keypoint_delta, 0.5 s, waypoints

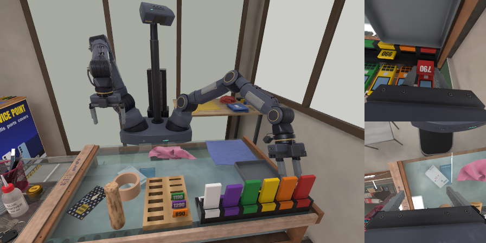R -319 304 690, 0 100 0, 100 0 8, 110. L 381 404 450, 7 82 -57, 99 1 14, 43. Base. Camera 1405, 1 40 92, 100 -2 0

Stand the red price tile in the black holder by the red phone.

R500500500 L506521495496500501505501502 B500500500
